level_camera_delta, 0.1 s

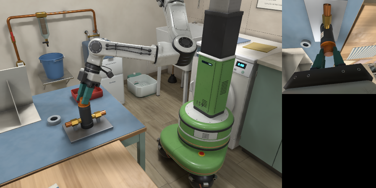R -249 465 804, -34 88 -34, 70 0 -71, 29. Camera 1415, -1 48 88, 100 1 0

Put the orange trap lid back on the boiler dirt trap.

R500500500500500500517
